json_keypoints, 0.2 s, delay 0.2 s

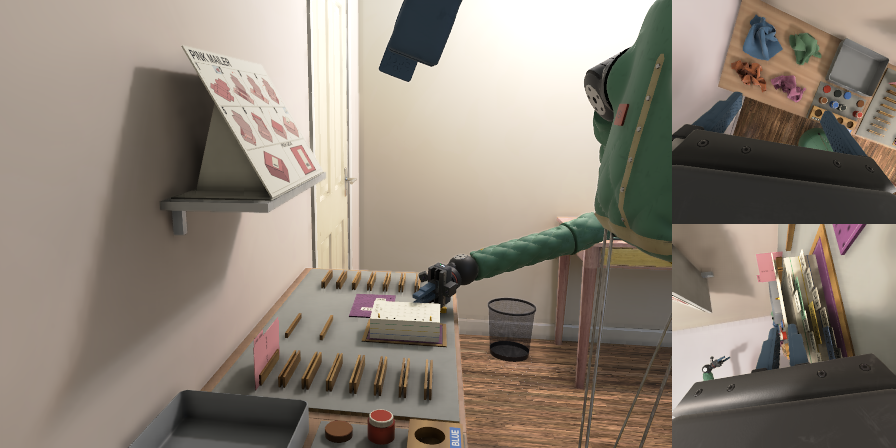R 510 -317 83, 65 74 -18, -2 -22 -98, 13. L 586 762 604, 36 2 -93, 4 -100 0, 110. Base. Camera 599 1050 573, 9 -97 -21, -100 -9 -1
{"right": {"points": [432.4, -405.7, 104.7, 510.4, -313.2, 99.5, 509.7, -320.3, 67.3]}, "left": {"points": [543.1, 759.7, 716.0, 589.3, 696.8, 604.0, 583.7, 826.7, 604.3]}, "base": [0.0, 0.0, 0.000]}

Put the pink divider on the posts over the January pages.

{"right": {"points": [421.3, -441.0, 110.6, 499.4, -348.5, 105.5, 498.7, -355.6, 73.4]}, "left": {"points": [543.0, 759.4, 716.2, 589.2, 696.6, 604.2, 583.5, 826.5, 604.5]}}
